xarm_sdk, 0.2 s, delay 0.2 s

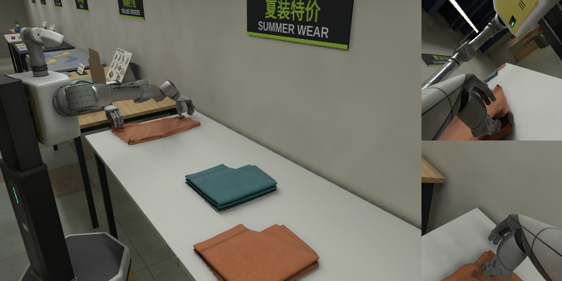R 885 3 838, 5 -1 -100, 99 -13 5, 49, tips 13 18 134, 24 83 135, 6 83 136, -11 83 132. L 487 175 843, -10 -52 -85, 16 83 -53, 41, tips 14 -22 134, 25 -79 135, 7 -79 136, -12 -79 132. Base. Camera -597 -1565 1587, 68 62 -40, 66 -75 -4
right.set_servo_cartesian([884.9, 2.6, 837.5, 177.0, 0.4, 82.3])
right.set_gripper_position(398)
right.move_thumb(13.3, 18.4, 134.0)
right.move_index(24.4, 83.3, 135.0)
right.move_middle(6.4, 83.0, 135.6)
right.move_ring(-11.5, 83.3, 131.6)
left.set_servo_cartesian([487.3, 175.4, 842.9, -148.1, 0.0, 169.0])
left.set_gripper_position(334)
left.move_thumb(13.9, -22.3, 134.1)
left.move_index(24.7, -79.1, 135.5)
left.move_middle(6.6, -79.4, 135.6)
left.move_ring(-11.5, -79.4, 131.5)
base.move(0.0, 0.0, 0.0)

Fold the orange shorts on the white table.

right.set_servo_cartesian([882.8, 7.0, 874.0, 177.0, 0.4, 82.3])
right.set_gripper_position(402)
right.move_thumb(13.5, 18.0, 134.2)
right.move_middle(6.4, 83.1, 135.6)
right.move_ring(-11.4, 84.2, 132.1)
left.set_servo_cartesian([492.8, 198.0, 873.7, -149.2, 0.0, 170.0])
left.set_gripper_position(337)
left.move_thumb(13.8, -22.4, 134.1)
left.move_index(24.6, -79.4, 135.8)
left.move_middle(6.7, -79.6, 135.7)
left.move_ring(-11.5, -79.8, 130.9)
